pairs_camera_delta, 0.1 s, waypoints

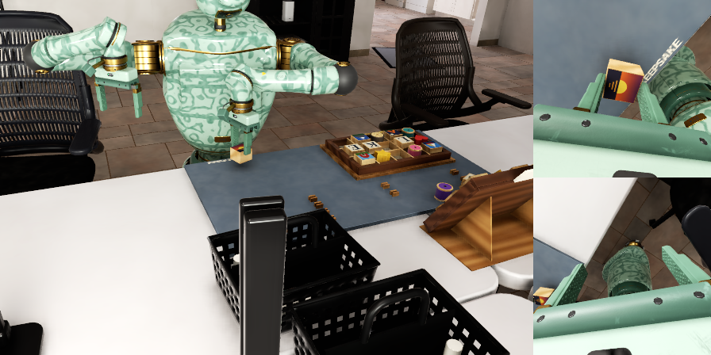R -416 -194 1316, -3 87 48, -93 -20 31, 110. L -77 -91 1397, -4 87 49, -67 -38 63, 47. Base. Camera 681, 3 -87 -49

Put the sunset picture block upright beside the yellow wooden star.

R: position x=+0 y=+0 z=+0 rotation rx=+0.6 ry=-0.1 rz=+0.1 | L: position x=+77 y=-34 z=-11 rotation rx=+1.0 ry=-20.5 rz=-11.6 grip=-10 | base forward=+0 left=+0 turn_left=+0.0
